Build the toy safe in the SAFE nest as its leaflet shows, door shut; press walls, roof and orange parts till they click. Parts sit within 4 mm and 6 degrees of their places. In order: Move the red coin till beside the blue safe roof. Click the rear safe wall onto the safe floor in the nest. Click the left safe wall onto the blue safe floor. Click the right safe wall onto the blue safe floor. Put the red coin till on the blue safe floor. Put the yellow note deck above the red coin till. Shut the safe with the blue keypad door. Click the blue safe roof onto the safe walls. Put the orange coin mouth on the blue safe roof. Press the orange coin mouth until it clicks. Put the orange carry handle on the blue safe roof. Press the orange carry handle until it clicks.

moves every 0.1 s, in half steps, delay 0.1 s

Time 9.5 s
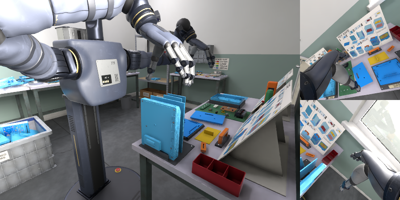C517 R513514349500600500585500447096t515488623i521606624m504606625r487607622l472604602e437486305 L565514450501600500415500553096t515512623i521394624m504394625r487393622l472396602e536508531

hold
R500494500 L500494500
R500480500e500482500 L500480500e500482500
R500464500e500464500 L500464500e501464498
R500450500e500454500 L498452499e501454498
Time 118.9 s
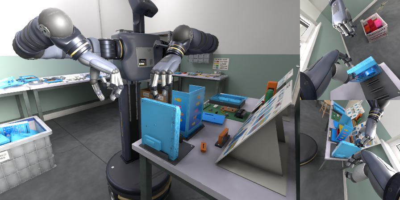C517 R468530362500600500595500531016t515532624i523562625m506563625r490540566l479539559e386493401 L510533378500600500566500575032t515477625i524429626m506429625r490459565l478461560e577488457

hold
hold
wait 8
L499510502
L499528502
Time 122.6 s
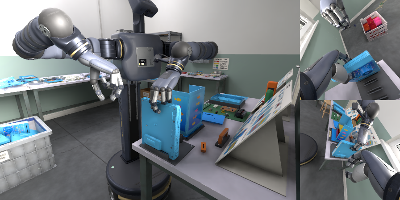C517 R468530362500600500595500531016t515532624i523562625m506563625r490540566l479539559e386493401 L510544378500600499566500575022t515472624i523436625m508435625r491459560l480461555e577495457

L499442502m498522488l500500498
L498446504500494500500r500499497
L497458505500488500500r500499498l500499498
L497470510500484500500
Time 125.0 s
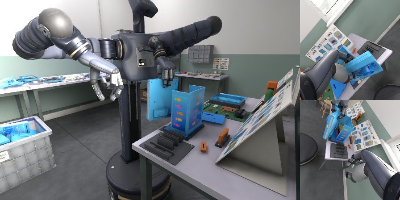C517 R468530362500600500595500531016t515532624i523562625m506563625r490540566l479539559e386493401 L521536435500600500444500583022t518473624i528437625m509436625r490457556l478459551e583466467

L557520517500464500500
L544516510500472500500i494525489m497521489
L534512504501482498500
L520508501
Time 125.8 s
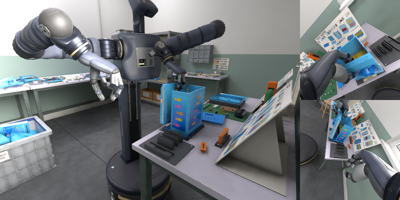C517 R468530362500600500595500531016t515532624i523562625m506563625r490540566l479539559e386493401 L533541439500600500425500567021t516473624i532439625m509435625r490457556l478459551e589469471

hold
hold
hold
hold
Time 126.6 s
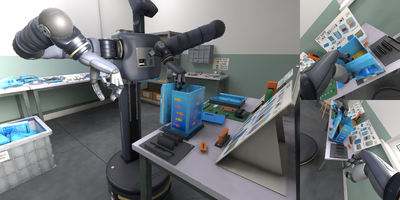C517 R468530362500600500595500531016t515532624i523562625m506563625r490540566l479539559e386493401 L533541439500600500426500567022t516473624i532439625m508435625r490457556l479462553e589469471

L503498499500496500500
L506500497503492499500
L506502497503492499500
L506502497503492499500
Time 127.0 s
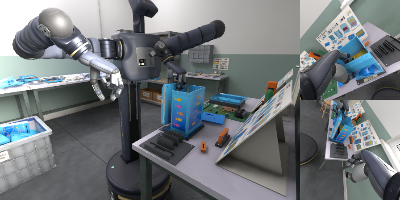C517 R468530362500600500595500531016t515532624i523562625m506563625r490540566l479539559e386493401 L534541438501600501423500564022t516473624i532439625m508435625r490457556l479462553e589469471

L506500497503492499500
L506500497501492498500
L506500497501492498500
L506502497503492499500
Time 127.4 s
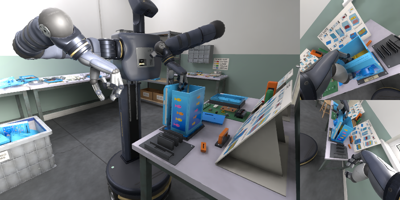C517 R468530362500600500595500531016t515532624i523562625m506563625r490540566l479539559e386493401 L535542438501600503420500560022t516473624i532439625m508435625r490457556l479462553e589470470

L506502497503492499500
L506500497503492499500
L506500497503492499500
L506502497503492499500
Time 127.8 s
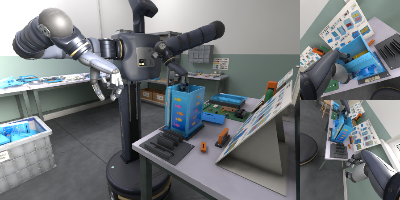C517 R468530362500600500595500531016t515532624i523562625m506563625r490540566l479539559e386493401 L537543437502600505416499555022t516473624i532439625m508435625r490457556l479462553e588470469

L505504498503492499500
L504504497501494498500
hold
L500498500
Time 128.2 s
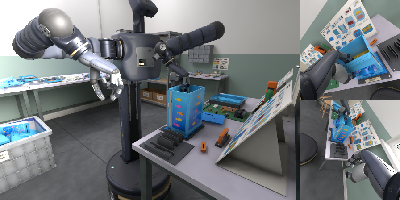C517 R468530362500600500595500531016t515532624i523562625m506563625r490540566l479539559e386493401 L538544436502600506414499550022t516473624i532439625m508435625r490457556l479462553e588471468

hold
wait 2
L500498500500502500500
L500498500500504500500
L498498499499506502500
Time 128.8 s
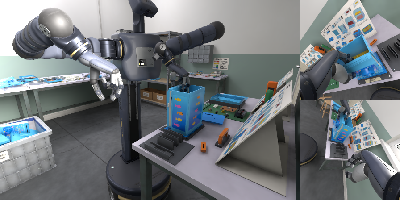C517 R468530362500600500595500531016t515532624i523562625m506563625r490540566l479539559e386493401 L538544436503600506414499551022t516473624i532439625m508435625r490457556l479462553e588471468

hold
hold
L500498500500502500500
hold
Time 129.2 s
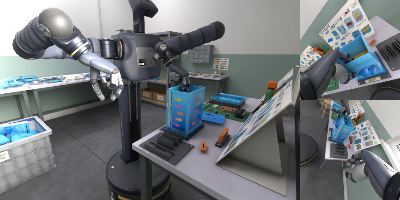C517 R468530362500600500595500531016t515532624i523562625m506563625r490540566l479539559e386493401 L538543436502600506415498553022t516473624i532439625m508435625r490457556l479462553e588471469

hold
hold
L501500503
L503500504500502500500
hold
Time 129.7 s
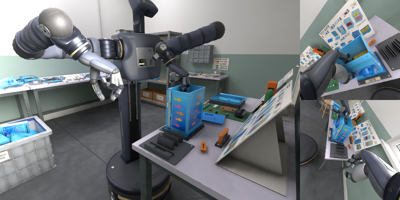C517 R468530362500600500595500531016t515532624i523562625m506563625r490540566l479539559e386493401 L538544436502600506416499554022t516473624i532439625m508435625r490457556l479462553e589471469

hold
hold
hold
hold
L498498499
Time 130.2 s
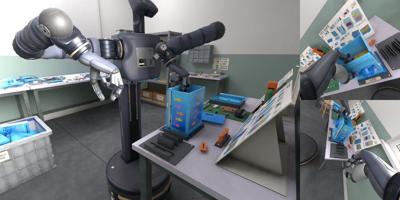C517 R468530362500600500595500531016t515532624i523562625m506563625r490540566l479539559e386493401 L538544436502600506416498555022t516473624i532439625m508435625r490457556l479462553e589471469

L496500498
L496502498
L498504499
L500506500
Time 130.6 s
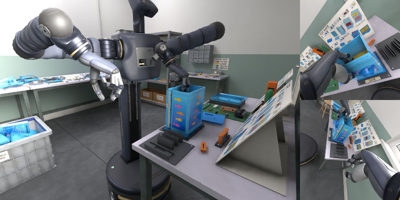C517 R468530362500600500595500531016t515532624i523562625m506563625r490540566l479539559e386493401 L537544436502600506416498555022t516473624i532439625m508435625r490457556l479462553e588472469

hold
L500502500
hold
hold
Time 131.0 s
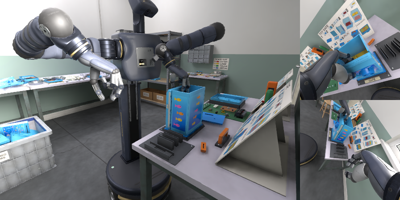C517 R468530362500600500595500531016t515532624i523562625m506563625r490540566l479539559e386493401 L538545436502600506416498555022t516473624i532439625m508435625r490457556l479462553e588472468

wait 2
L501500503t504474491i494512496m498512495l500500501
Lt499500500i500501500m500501500l500500501
Lt500501500i501499500m500499500l501500500
L500500500t500502500i501497500m500497500l501500500
Lt501502500i501496500m500496500
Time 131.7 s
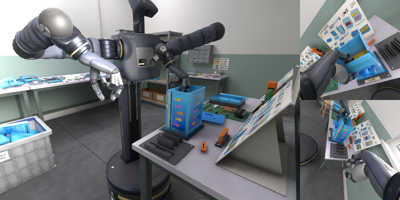C517 R468530362500600500595500531016t515532624i523562625m506563625r490540566l479539559e386492401 L538545436502600506416499555026t516477625i532438625m508434625r490457556l479462554e588472469

Lt500506499i499491500m500492500r500501502l500500501
Lt500508499i496487500m499489500r500501504l500500502
Lt499505500i496491500m499494500l500499504
Li495496500m499499500r500501506
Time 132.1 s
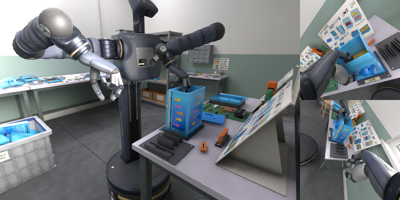C517 R468530362500600500595500531016t515532624i523562625m506563625r490540566l479539559e386493401 L538545436502600506416498555044t516483624i530426625m507423625r490458559l478462555e588473469

Lt500499500i495499500m499501500l500499503
L500492500t500499500r500501504
L500480500e499482506
L500466500r500500502l501500501
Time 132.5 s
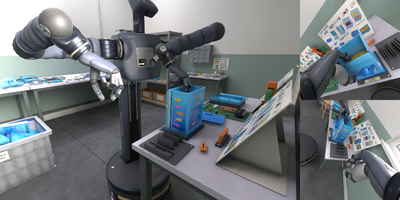C517 R468530362500600500595500531016t515532624i523562625m506563625r490540566l479539559e386493401 L537545436502600506416498555045t515483624i525423625m506423625r490459564l478461559e588472469

L499456502i499500500
L499454502e501468514
L502460501e493452517
L500470500e492454516
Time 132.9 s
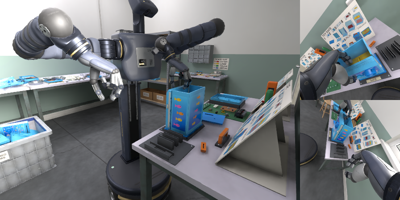C517 R468530362500600500595500531016t515532624i523562625m506563625r490540566l479539559e386493401 L537537436502600506416499555045t515483624i524423625m506423625r490459566l479461560e588466471

Le495476509
L500496500
hold
hold
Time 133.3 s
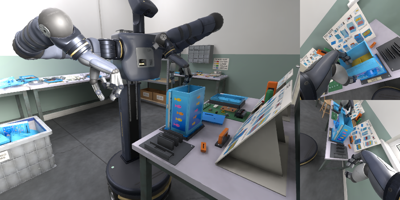C517 R468530362500600500595500531016t515532624i523562625m506563625r490540566l479539559e386493401 L537533436502600506416499555045t515483624i523423625m506423625r490459566l479461560e587460473

hold
hold
Lt499506501i500492500m500497500r500500501
Lt499523500i500473497m500482499r500499515l500501505
Lt498538493i499461490m499468495r497475542l499494529
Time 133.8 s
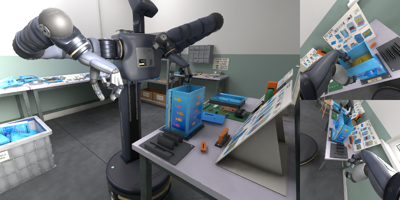C517 R468530362500600500595500531016t515532624i523562625m506563625r490540566l479539559e386493401 L537533436502600506416499555048t515485625i524421625m506423625r490460566l479461560e587460473

Lt500542483i497464486m498456485r496435544l494461544
Lt500530483i498474486r496420521l491420521
Lt501515488i499486491r501444498l491428496
Lm499492495r502476492l496460481
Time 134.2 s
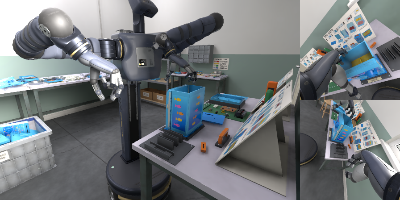C517 R468530362500600500595500531016t515532624i523562625m506563625r490540566l479539559e386493401 L537533436502600506416498555096t514534610i521374610m505375612r486388614l471400603e587460473

Lt501501498r502487493l500487488
L503500499t500499501i500501501m500499500r500494497l501496495
L515500492500506500500t500495503i500504502m500502501
L532498483499514502500t500498502i500502502m500502502
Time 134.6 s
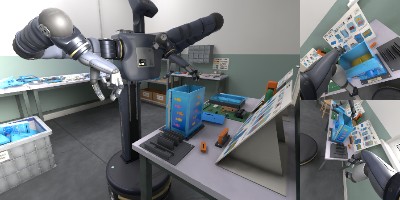C517 R468530362500600500595500531016t515532624i523562625m506563625r490540566l479539559e386493401 L538533436502600506416499555096t515536607i521371608m504370609r488371606l470377586e587460473

L546498477497524501500t500493504i500504503m500502501
L559498475498532499500t500501499i500499499m500499500
L568500475498538499500t500502499i500499499m500499500l501500501
L573502478497538501500e559518581
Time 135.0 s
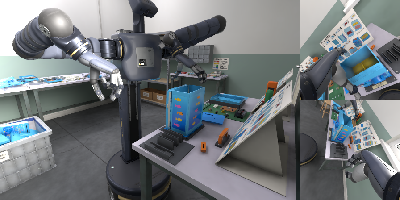C517 R468530362500600500595500531016t515532624i523562625m506563625r490540566l479539559e386493401 L547532431503600505426499568096t515531610i521374610m504372610r487371606l470377586e596462482

L576504484497538501500m500501500l500499500
L578506489497538501500m500501500
L576512497497538501500
L571514506496538500500
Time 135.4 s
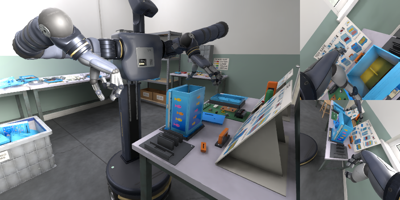C517 R468530362500600500595500531016t515532624i523562625m506563625r490540566l479539559e386492401 L562533427504600503448499586096t515534609i521373609m504372610r487371606l470377586e607468500

L566520517496538500500l500499499
L558526526497536501500e523532594
L552532534499536502500
L547540543499538502500
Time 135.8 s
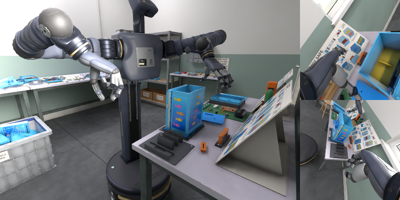C517 R468530362500600500595500531016t515532624i523562625m506563625r490540566l479539559e386492401 L577538430504600500474501597096t515534609i521373609m504372610r487371606l470377586e614475520

L538552552497538501500
L530560559497538501500
L522568561499538502500
L516578563499538502500
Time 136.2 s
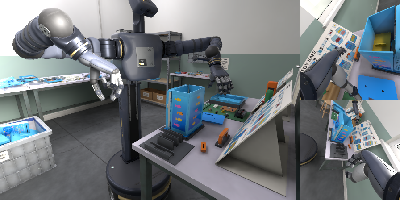C517 R468530362500600500595500531016t515532624i523562625m506563625r490540566l479539559e386492401 L585548440503600498502502600096t515534609i521373609m504372610r487371606l470377586e615484538

L510586562499540502500
L506592557499540502500
L501596548499538502500
L500596538499536502500
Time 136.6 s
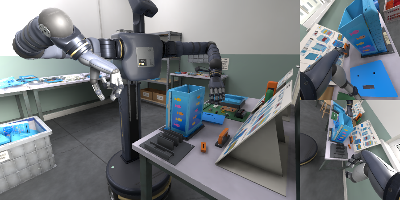C517 R468530363500600500595500531016t515532624i523562625m506563625r490540566l479539559e386492401 L587568454500600496533503594096t515534609i521373609m504372610r487371606l470377586e613493550

L499582524499532502500
L499558511499524502500
L500530504500512500500
hold
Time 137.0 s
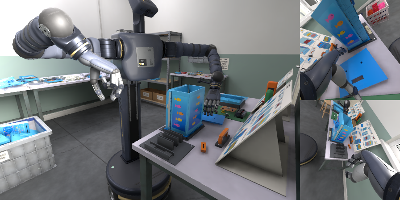C517 R468530362500600500595500531016t515532624i523562625m506563625r490540566l479539559e386492401 L587583459498600496550505586096t515534609i521373609m504372610r487371606l470377586e614496548

hold
hold
L500500500
hold
hold
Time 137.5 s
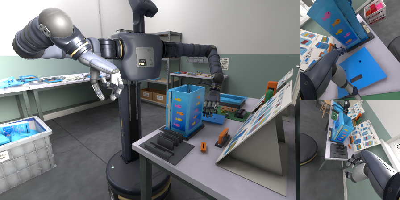C517 R468530362500600500595500531016t515532624i523562625m506563625r490540566l479539559e386492401 L587584459498600496551504586096t515534609i521373609m504372610r487371606l470377586e614497547

L499522502500502500500
L499542502
L499544502
L500532500
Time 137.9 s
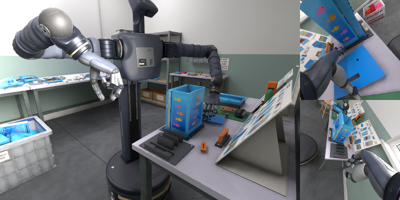C517 R468530362500600500595500531016t515532624i523562625m506563625r490540566l479539559e386492401 L587590459498600496552504585096t515534609i521373609m504372610r487371606l470377586e614498545

L500516500
hold
hold
Lt500498501
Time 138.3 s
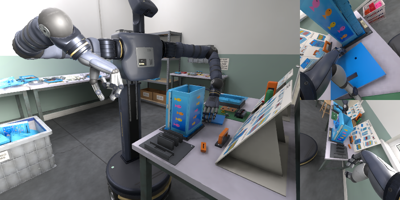C517 R468530362500600500595500531016t515532624i523562625m506563625r490540566l479539559e386492401 L587592459498600497552504585096t515535608i521373609m504372610r487371606l470377586e615500544

Lt500496504i500504503m500504503r500504504l501504504
L499502502t500494505i500504504m500504504r500505504l501505505
Li500504504m500504504r500505504l501504504
Li500504504m500504504r500505504l501502502
Lt500494504i500506504m500505504r500505504l501502502
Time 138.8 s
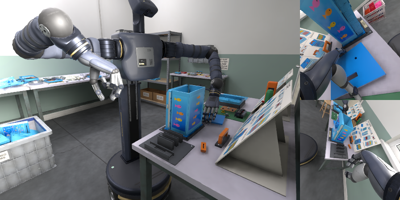C517 R468530363500600500595500531016t515532624i523562625m506563625r490540566l479539559e386492401 L587592459499600497552503585096t515534609i521377613m504377615r487377611l471382591e615500543

Lt500494505i500502501m500506504r500505504l500502503
Lt499493505m500506504r500505504l500503503
Lm500507503r500501500l500504504
Lt499494504m500507504r500500499l500505504
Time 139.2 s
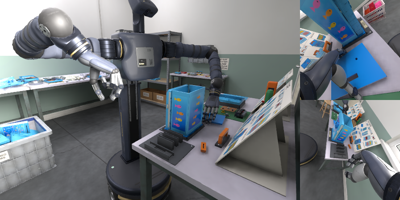C517 R468530363500600500595500531016t515532624i523562625m506563625r490540566l479539559e386492401 L587592459499600497552503585096t516531612i521379615m504381619r488381615l472386595e615500544

Lt499494503m500505502l500505504
Lt499494503m500502500
Lt499495503l500504503
Lt500485506i499508503m500508502r500502501l500499499
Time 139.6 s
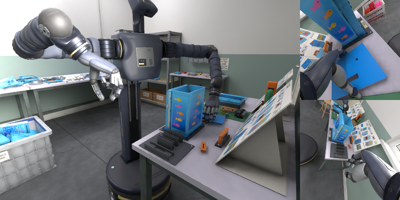C517 R468530363500600500595500531016t515532624i523562625m506563625r490540566l479539559e386492401 L587591459499600497552503585096t516527615i521379615m504382619r488381614l472391599e615499543

Lt500468510i499517507m500514504r500504502
Lt502452510i499523507m500518504r500506502
L499506502i499519506r500506502
L499498502t503451509i500519506m499517504l500499499
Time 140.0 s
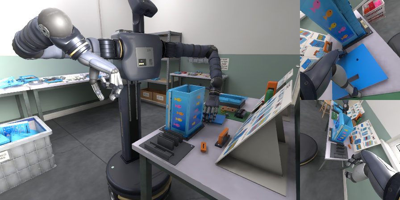C517 R467530363500600500595500531016t515532624i523562625m506563625r490540566l479539559e386492401 L587591459500600498552502585096t516524616i521386618m505385620r488383615l472393600e615499543

L499488502i499520506r500504502
L498480504t502453507m500519503
L498482504t500455506i500523506m500520503r500506502
hold
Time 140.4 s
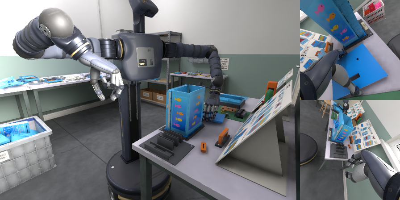C517 R468530362500600500595500531016t515532624i523562625m506563625r490540566l479539559e386492401 L587588459498600497552504585096t519521618i520384617m504384620r487383615l473395601e614499546

Lt497455506r501506502
hold
hold
L500498500
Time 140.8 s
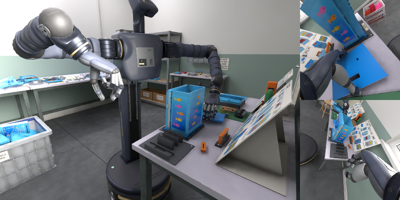C517 R468530362500600500595500531016t515532624i523562625m506563625r490540566l479539559e386492401 L587588459498600496552504585096t518521618i520384617m504384620r487383615l473395601e614498546

Lt497455506m501520503
L498496499
hold
hold
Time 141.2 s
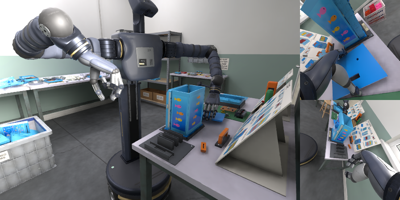C517 R468530362500600500595500531016t515532624i523562625m506563625r490540566l479539559e386492401 L587587459498600496552504585096t517521618i521384617m504384620r488383615l473395601e614498546

L500500500t496456506i501523507
hold
Ll498499500
Lr500507503
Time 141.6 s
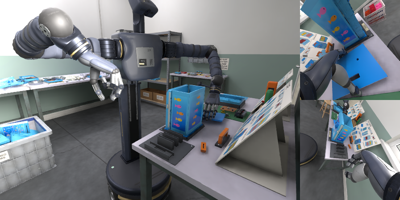C517 R468530362500600500595500531016t515532624i523562625m506563625r490540566l479539559e386492401 L587588459498600496552504585096t516521619i521384617m504383620r488382614l473394601e614498546

Lt498456506
Li500523507
hold
hold
hold
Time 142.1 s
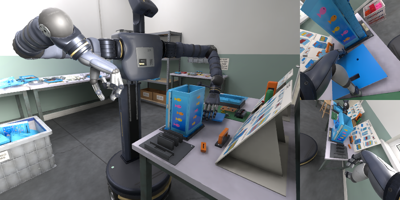C517 R468530362500600500595500531016t515532624i523562625m506563625r490540566l479539559e386492401 L587588459498600496552504585096t516521619i521384617m504383620r488382615l471394601e614498546

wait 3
L502480501500510500500
L501458503500520500500
L501434503502528501500
L500418504502534501500e500478509
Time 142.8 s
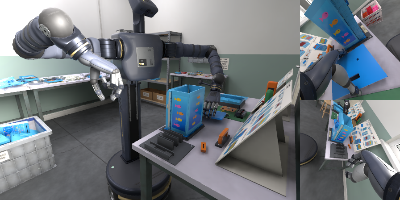C517 R468530362500600500595500531016t515532624i523562625m506563625r490540566l479539559e386492401 L587584459498600496558504581096t516521619i521384617m504383620r488382615l471394601e614498547

L502408505502536501500e499476506
L503404504502538501500e498476499
L500402500502538501500e502474488
L497402494503538499500
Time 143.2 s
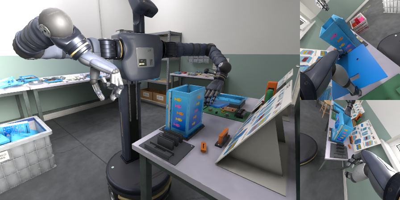C517 R468530362500600500595500531016t515532624i523562625m506563625r490540566l479539559e386493401 L587565461497600498577504564096t516521619i521384617m504383620r488382615l471394601e613493549

L495404488503538499500
L492406482503538499500
L485412476503538499500
L479420471503538499500
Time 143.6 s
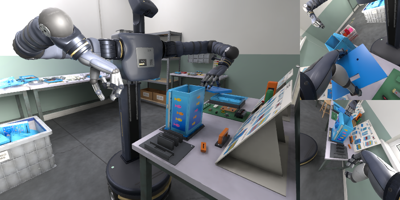C517 R468530362500600500595500531016t515532624i523562625m506563625r490540566l479539559e386493401 L586545458497600499592503540096t516521619i521384617m504383620r488382615l471394601e615488543

L471430464502536501500e503464427
L465438459502536501500
L457448457503538499500
L452458454501538498500
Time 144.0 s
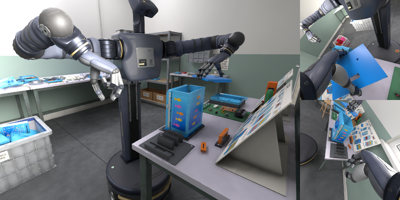C517 R468530362500600500595500531016t515532624i523562625m506563625r490540566l479539559e386493401 L581529451498600501599502514096t516521619i521384617m504383620r488382615l471394601e615481528

L444470452501536498500
L438482451501536498500e478480405
L432494453501538498500e472484404
L430504454500538500500e467488408
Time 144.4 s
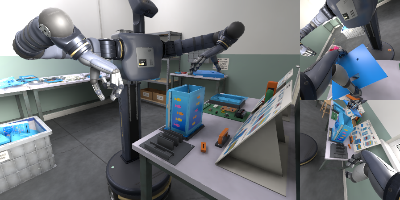C517 R468530362500600500595500531016t515532624i523562625m506563625r490540566l479539559e386493401 L568523440500600503598501482096t516521619i521384617m504383620r488382615l471394601e611476503

L429514458500536500500
L432522462501536498500
L437528469501536498500
L445530475500534500500
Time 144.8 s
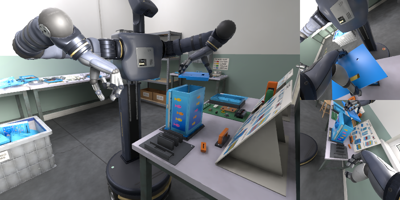C517 R468530362500600500595500531016t515532624i523562625m506563625r490540566l479539559e386492401 L555525432501600503591501459096t516521619i521384617m504383620r488382615l471394601e605476489

L461526484498530499500e469508452
L477520492498524499500e477504467
L490514497498518499500e484504478
L496510500500512500500e491508486
